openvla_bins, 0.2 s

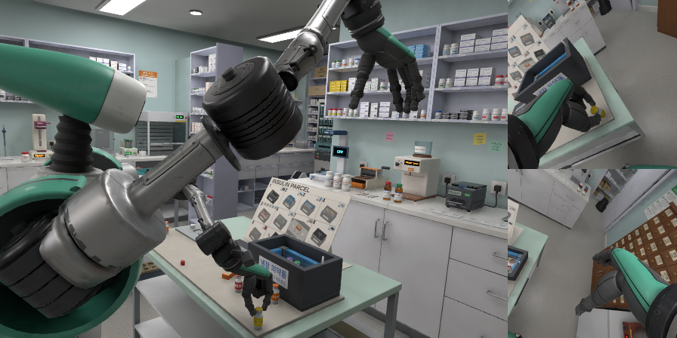R 239 -123 658, -5 99 15, 92 -1 38, 96, tips 15 -12 123, 21 106 124, 4 106 125, -13 107 122, -28 104 102. L 11 338 839, 5 99 10, -79 10 -60, 9, tips 15 -30 124, 15 -64 125, 6 -43 74, -10 -40 66, -21 -39 60. Base. Camera 523, 4 -99 -15

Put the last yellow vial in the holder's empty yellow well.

128 128 128 128 128 128 255 128 128 128 128 128 128 128 128 128 128 128 128 128 128 128 127 127 128 128 128 128 9 128 125 128 128 131 128 128 128 128 128 128 128 128 128 128 128 128 128
